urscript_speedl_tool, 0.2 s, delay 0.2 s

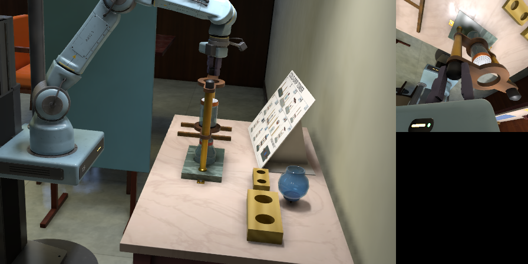R 90 389 1651, 0 100 0, 62 0 -79, 27. Camera 702, 3 35 94, 100 -7 0

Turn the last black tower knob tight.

speedl(in_tool([-0.009, -0.004, 0.000, 0.00, 0.00, 0.77]), a=5)
rq_move(254)
